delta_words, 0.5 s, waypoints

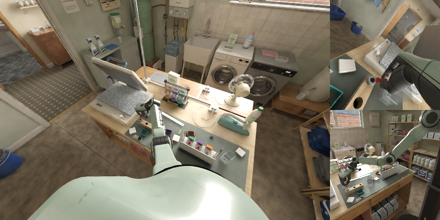R -212 831 622, -8 99 10, -89 -12 45, 0, tips 19 44 148, 22 67 150, 8 53 76, -13 51 67. Base. Camera 944, 0 78 63, 100 0 0

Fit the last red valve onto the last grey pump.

R up 10 tipaway 0t506522492i504479491m500501499r500500500 B500500500
